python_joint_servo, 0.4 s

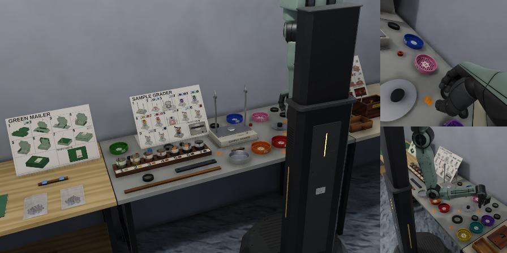R joints 40 4 104 32 -86 -55, 501 -201 77, 2 1 -100, 95 31 2, 32, tips 19 31 149, 31 82 150, 8 81 150, -14 48 80. Torso joints 667. Base. Camera -1335 847 957, 88 -21 -42, -26 -96 -6
arm.servo_j([0.703, 0.064, 1.810, 0.559, -1.497, -0.956])
arm.gripper.move(0.032)
arm.move_thumb(0.019, 0.031, 0.149)
arm.move_index(0.031, 0.082, 0.150)
arm.move_middle(0.008, 0.081, 0.150)
arm.move_ring(-0.014, 0.048, 0.080)
torso.move(0.667)
base.move(0.000, 0.000, 0.000)

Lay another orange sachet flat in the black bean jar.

arm.servo_j([0.703, 0.066, 1.807, 0.559, -1.499, -0.955])
arm.gripper.move(0.036)
arm.move_thumb(0.019, 0.026, 0.150)
arm.move_index(0.030, 0.088, 0.151)
arm.move_middle(0.008, 0.077, 0.148)
arm.move_ring(-0.013, 0.049, 0.079)
